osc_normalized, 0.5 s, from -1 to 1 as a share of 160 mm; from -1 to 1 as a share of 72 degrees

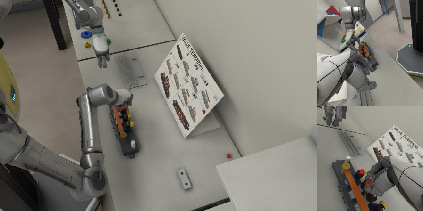R 509 23 107, 0 1 -100, 87 50 0, 12, tips 16 35 134, 26 62 136, 6 64 135, -11 46 60. L 476 300 143, 0 0 -100, 0 100 0, 29, tips 15 -28 134, 26 -73 136, 6 -73 136, -11 -43 71. Base. Camera 380 -796 1221, 21 56 -80, 95 -32 2

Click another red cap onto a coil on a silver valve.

[0.004, 0.000, 0.008, 0.000, 0.000, 0.000, 0.51, -0.002, -0.094, 0.014, 0.005, 0.081, 0.008, 0.000, 0.070, 0.008, 0.000, -0.005, 0.017, 0.000, 0.000, 0.000, 0.000, 0.000, 0.000, 0.45, 0.000, 0.000, 0.000, 0.000, 0.000, 0.000, 0.000, 0.000, 0.000, 0.000, 0.000, 0.000, 0.000, 0.000, 0.000]
